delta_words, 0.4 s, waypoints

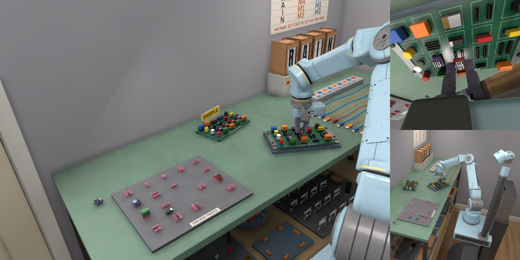R 315 520 928, 1 100 0, 100 -1 6, 16. Base. Camera 577, -4 47 88, 100 8 0

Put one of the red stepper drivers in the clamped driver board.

R down 2 tipaway 0 close 16 B500500500
